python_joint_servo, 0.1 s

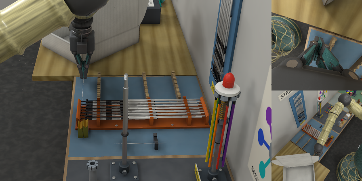R joints 120 -4 66 105 -63 -61 8, 519 274 45, 0 0 -100, 100 -6 0, 0. Torso joints 422. Camera 516 -1053 820, 12 83 -54, 99 -12 3
arm.servo_j([2.099, -0.066, 1.160, 1.829, -1.106, -1.057, 0.144])
arm.gripper.move(0.000)
torso.move(0.422)

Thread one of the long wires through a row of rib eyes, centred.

arm.servo_j([2.103, -0.060, 1.159, 1.836, -1.106, -1.056, 0.143])
